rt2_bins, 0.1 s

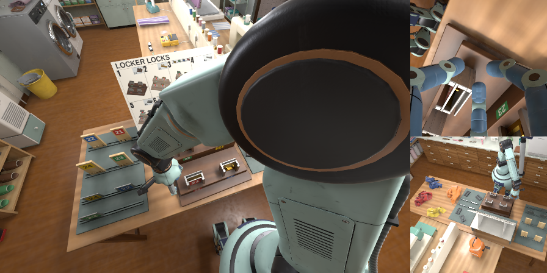R 239 299 137, -3 -2 -100, 98 21 -4, 27, tips 0 -27 147, 16 9 147, -16 10 147. Base. Camera 43 201 715, 55 -8 -83, -14 -99 0

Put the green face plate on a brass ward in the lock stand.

0 125 148 127 128 128 127 210 128 128 128 127 128 128 128 128 128 128 128 128
